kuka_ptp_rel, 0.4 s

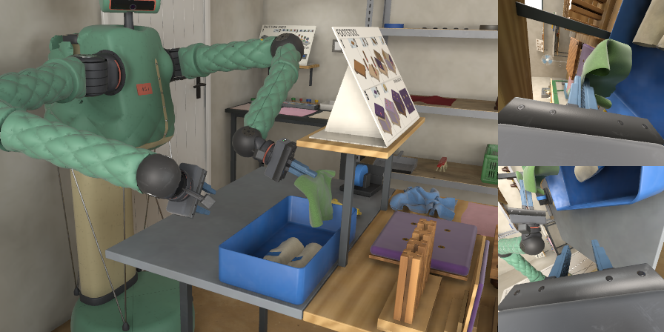R joints 87 76 -98 88 149 -74 -4, 731 -525 980, 0 85 -53, 0 -53 -85, 40. L joints 101 -2 -119 89 -152 76 26, 888 -251 993, 94 0 -33, -33 1 -94, 3. Torso joints 662. Base. Camera 1311 -1423 1385, -44 85 -28, 88 47 2

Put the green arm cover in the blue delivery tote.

L: PTP_REL {A1 -3.16, A2 0.07, A3 2.13, A4 -7.60, A5 11.83, A6 -8.81, A7 -9.78}
L: GRIP(1.2)
